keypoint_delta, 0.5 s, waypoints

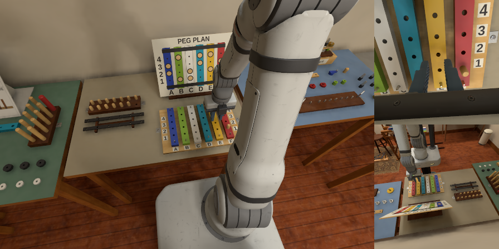R 121 612 443, 0 100 1, 99 -1 16, 24. Base. Camera 675, 0 83 55, 100 0 0

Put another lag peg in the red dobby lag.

R313499578498500500498501500 B500500500
